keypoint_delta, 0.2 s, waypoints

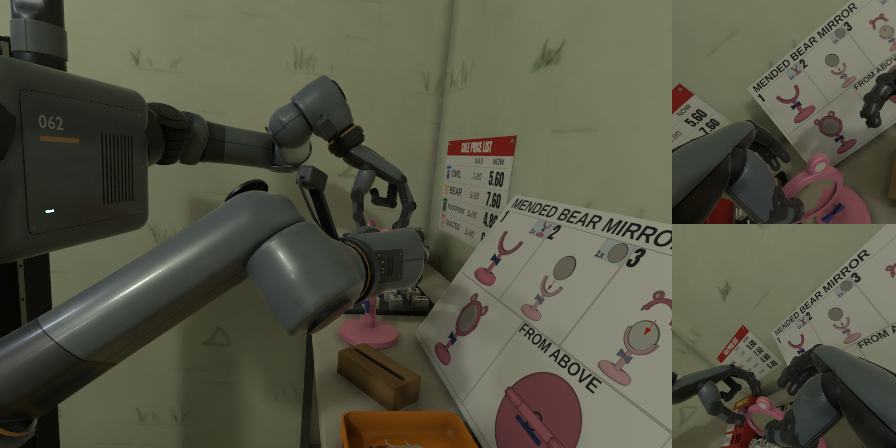R 63 107 515, -12 12 99, 99 -2 12, 43, tips 17 17 124, 26 77 125, 6 77 125, -13 40 67. L 83 107 656, 4 100 1, -100 4 -9, 45, tips 17 -16 123, 26 -78 124, 6 -78 125, -13 -40 66. Base. Camera 309, 1 17 99, 100 -7 0

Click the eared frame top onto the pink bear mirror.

R482488481493500499508500501t500496500i500503500m500504500r500500500 L494469503496501501505500502t500500500i500500500m500500500r500500500 B500500500
